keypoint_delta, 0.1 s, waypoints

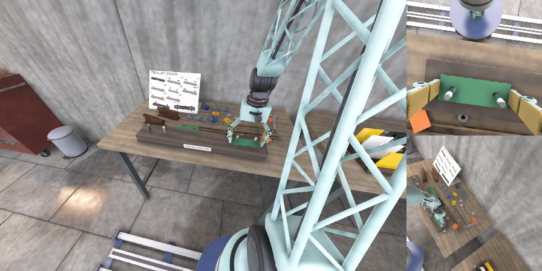R 235 528 540, 0 100 -2, -98 0 20, 155. Base. Head -20 42. Camera 597, 0 66 75, 100 0 0

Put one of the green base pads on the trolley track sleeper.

R499500499514500500490501505 B500500500 E503500
